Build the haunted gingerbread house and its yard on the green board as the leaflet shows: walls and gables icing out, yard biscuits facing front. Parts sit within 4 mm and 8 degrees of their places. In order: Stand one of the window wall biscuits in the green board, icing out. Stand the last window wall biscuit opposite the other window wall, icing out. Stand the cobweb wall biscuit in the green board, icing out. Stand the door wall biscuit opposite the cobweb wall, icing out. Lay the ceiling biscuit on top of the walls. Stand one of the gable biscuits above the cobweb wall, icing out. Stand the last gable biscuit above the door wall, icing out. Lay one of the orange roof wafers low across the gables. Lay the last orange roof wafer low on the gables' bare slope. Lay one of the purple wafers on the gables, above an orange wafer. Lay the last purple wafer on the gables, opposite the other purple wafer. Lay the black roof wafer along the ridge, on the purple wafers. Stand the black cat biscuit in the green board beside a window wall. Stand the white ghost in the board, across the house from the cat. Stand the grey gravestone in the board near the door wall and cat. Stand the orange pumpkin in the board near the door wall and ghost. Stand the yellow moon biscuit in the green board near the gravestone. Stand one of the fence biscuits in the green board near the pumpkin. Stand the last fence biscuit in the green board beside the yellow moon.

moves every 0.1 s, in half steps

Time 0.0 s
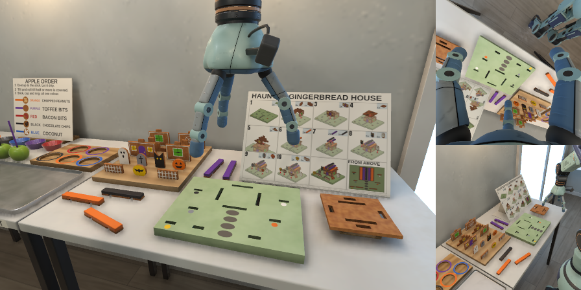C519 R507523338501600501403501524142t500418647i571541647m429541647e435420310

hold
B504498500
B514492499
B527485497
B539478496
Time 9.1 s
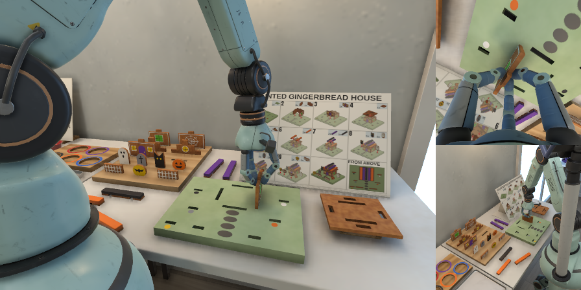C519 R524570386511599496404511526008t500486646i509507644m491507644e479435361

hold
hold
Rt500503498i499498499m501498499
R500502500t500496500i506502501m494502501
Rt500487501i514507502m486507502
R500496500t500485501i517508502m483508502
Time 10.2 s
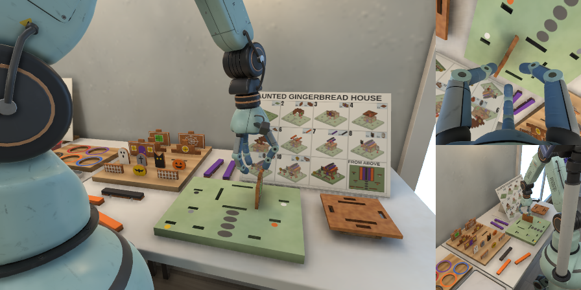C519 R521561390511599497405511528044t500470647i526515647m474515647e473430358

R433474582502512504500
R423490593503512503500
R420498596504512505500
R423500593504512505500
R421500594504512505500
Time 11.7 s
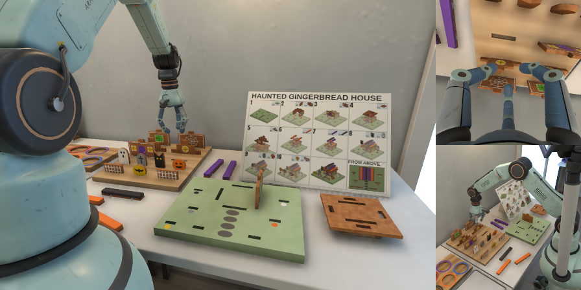C519 R456557468504600505421500561044t500470647i526515647m474515647e448448390

R420500596506514504500
R423502593506512504500
R427506587505510502500
R432510580505510502500
R448514562505508502500
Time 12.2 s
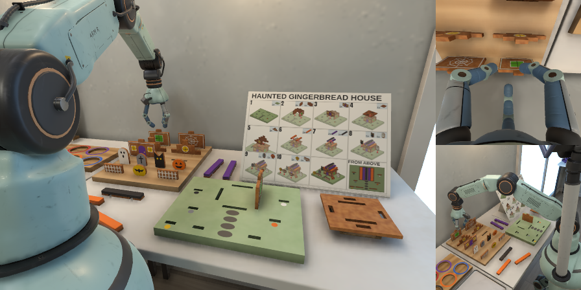C519 R436558492502600508427496569044t500470647i526515647m474515647e438467403

R467516540504506500500
R485510520
hold
hold
hold
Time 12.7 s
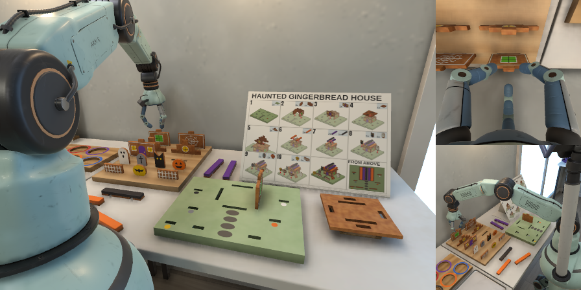C519 R433560495503600509429495570044t500470647i526515647m474515647e436474406

R501510502t500513500i489494500m511494500
R499522503
R498534501t500513500i489493500m511493500
R500540500501500502500t500503499i497498499m503498499
R500536500t500506498i493496497m507496497
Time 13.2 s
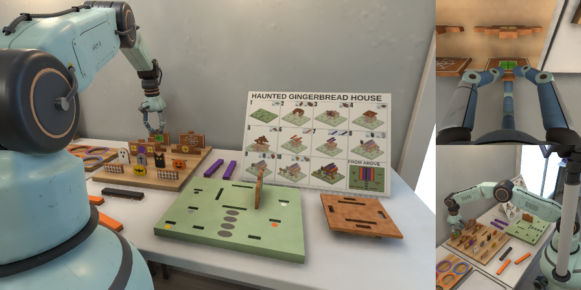C519 R433567496502600509429495570019t500483647i515509647m485509647e436477407

R500528500t500502499i498499499m502499499
R500516500t500505499i494497498m506497498
Rt500505498i493496497m507496497
R500500500
Rt500504498m507496497
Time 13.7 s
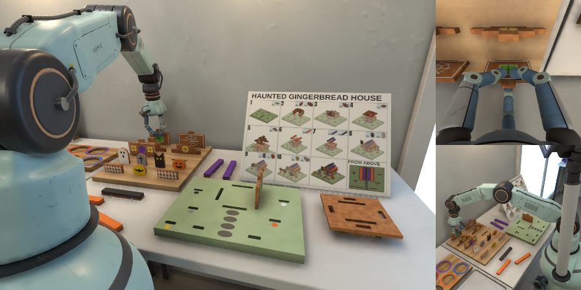C519 R433570496502600510429495570009t500488645i510504644m488507645e436479408

hold
hold
R500482500
R500464500
R504444494500502500500
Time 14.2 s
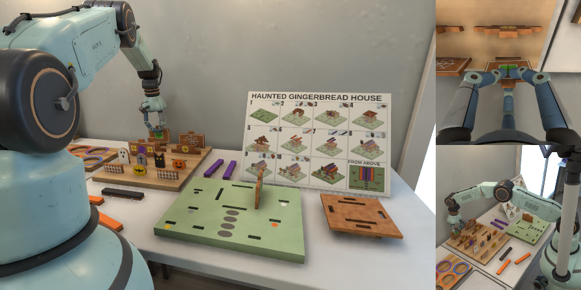C519 R433566496502599510429494570009t500488645i510504644m488507646e436477407

R511432484500508500500
R526428460500518500500
R541436434499530498500
R555458415499538498500i495500498m507495496
R561482406500542500500
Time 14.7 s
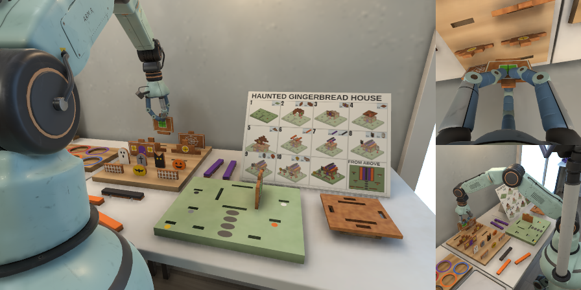C519 R443550480505599510448494585008t500488645i510504644m488507646e440455396

R560500404500542500500
R562506403499544498500
R562506403499544498500i496501499
R560506404500542500500
R562508403497544499500
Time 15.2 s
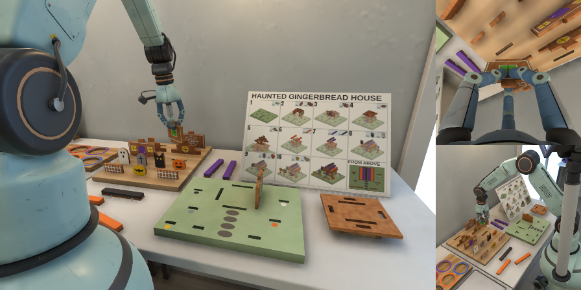C519 R460552453508599508486493599008t500488645i510504644m488507646e446438381

R562508403497544499500i495501498
R562508403499544498500
R562506403499544498500
R560506404499544498500
R562508403499544498500
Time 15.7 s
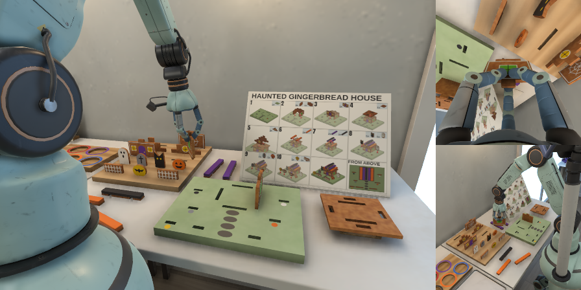C519 R475554430511599505523493597008t500488645i509504644m488507646e452430369

R564508402497544499500
R564506402497544499500
R562508403499544498500
R559512406499542498500
R555522415499538498500
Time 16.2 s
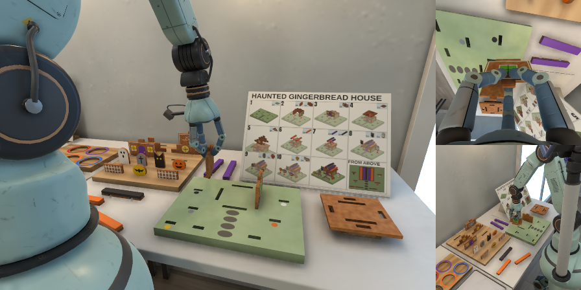C519 R493557401512599499563493578008t500488645i509504644m488507646e457425359

R545532432497532499500
R526540460497518499500t500503499
R510538487499506498500
R500524500
hold
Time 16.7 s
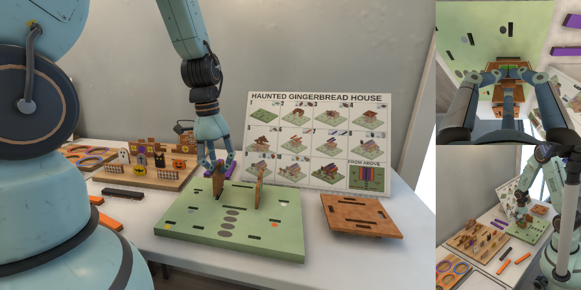C519 R498565394513599497571493570008t500488645i509504644m488507646e463428361

hold
hold
R500502500499500503500
R502506499500502504500
R502508499
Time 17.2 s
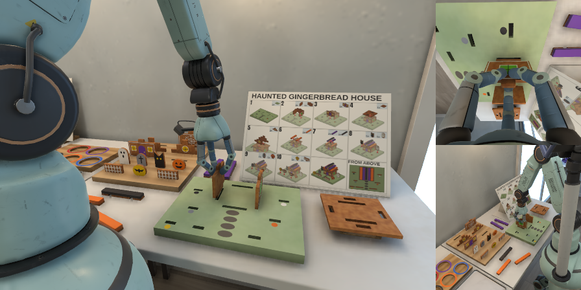C519 R498566393511599497572494569008t500488645i509504644m488507646e464429362

R502508499
R500510500
R500512500
R500514500
R500512500
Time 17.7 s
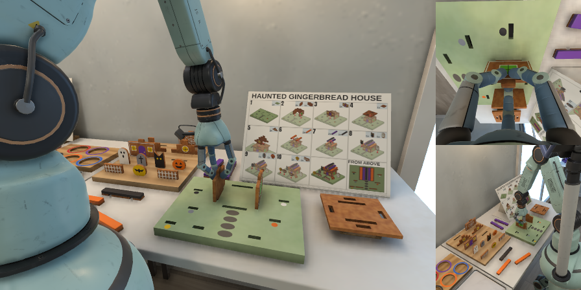C519 R498569393511599497572494569008t500488645i509504644m488507646e465430364

R500508500
R500502500
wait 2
Rt500502499i497501499m506497497
R500502500t500501500i499500500m502499499
Rt500499500i501501500m499500500
R500498500t500496500i503502500m497501500
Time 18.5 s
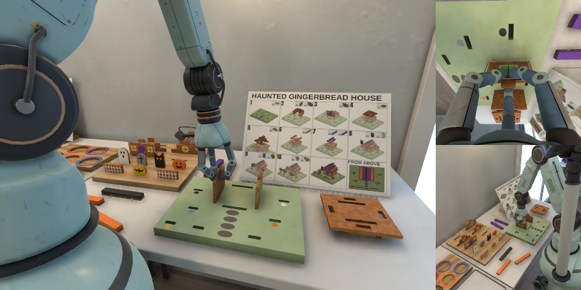C519 R498570393511599497572494569009t500488645i510504644m487508646e466431365

R500482500t500494500i505503500m496502500
R499466503t500483501i515509502m486508500
R494452516500492500500t500486501i513509502m489507501
R489450535500482500500i510507502m492505501
R479460566500468500500
